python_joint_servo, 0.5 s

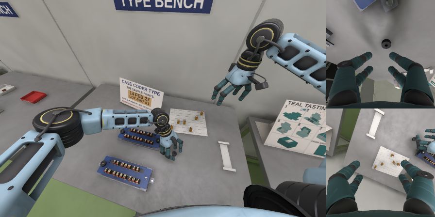R joints 106 73 -85 109 -79 107 122, 422 -338 314, 0 0 -100, -10 100 0, 87, tips 19 -52 131, 19 51 131, -19 52 131, -19 -52 131. L joints 81 7 -106 87 -72 62 19, 324 -103 66, -37 -26 -89, 59 -81 -1, 36, tips 18 26 131, 19 -26 131, -19 -26 131, -19 26 131. Torso joints 781. Base. Camera 132 -16 619, 66 -11 -74, -17 -99 0
right.servo_j([1.842, 1.273, -1.479, 1.900, -1.380, 1.873, 2.132])
right.gripper.move(0.087)
right.move_thumb(0.019, -0.052, 0.131)
right.move_index(0.019, 0.051, 0.131)
right.move_middle(-0.019, 0.052, 0.131)
right.move_ring(-0.019, -0.052, 0.131)
left.servo_j([1.409, 0.116, -1.846, 1.522, -1.257, 1.080, 0.333])
left.gripper.move(0.036)
left.move_thumb(0.018, 0.026, 0.131)
left.move_index(0.019, -0.026, 0.131)
left.move_middle(-0.019, -0.026, 0.131)
left.move_ring(-0.019, 0.026, 0.131)
torso.move(0.781)
base.move(0.000, 0.000, 0.000)

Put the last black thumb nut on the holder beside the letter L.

right.servo_j([1.842, 1.274, -1.479, 1.900, -1.379, 1.872, 2.132])
right.move_index(0.019, 0.052, 0.131)
left.servo_j([1.356, 0.033, -1.863, 1.410, -1.273, 1.067, 0.284])
